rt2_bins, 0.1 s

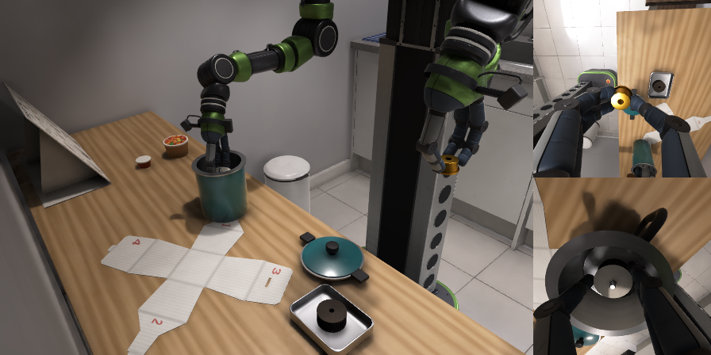R 497 -141 939, 0 0 -100, -74 -67 -1, 49, tips 0 -47 147, 12 16 157, -12 21 157. L 400 398 1142, -10 1 -100, 99 -8 -10, 19, tips 0 18 145, 12 -18 146, -12 -17 146. Base. Camera 908 677 1440, -48 -71 -51, -80 59 -7

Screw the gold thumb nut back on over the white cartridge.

0 128 128 128 128 128 128 145 128 127 128 128 129 128 128 129 128 128 128 128 128 128 128 248 128 128 128 128 128 128 128 128 128 128 128 128
